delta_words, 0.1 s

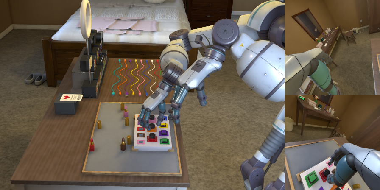R 62 846 1345, 0 100 -1, -87 0 -50, 41, tips 21 27 153, 34 89 155, 9 88 154. L 155 530 937, 0 100 0, 74 0 67, 119, tips 22 14 152, 30 -130 154, 6 -130 154. Camera 962, 1 46 89, 100 -2 0

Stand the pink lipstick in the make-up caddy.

R up 3 near 1 tipaway 0 open 1t500500500i500501500m500500500 L right 0
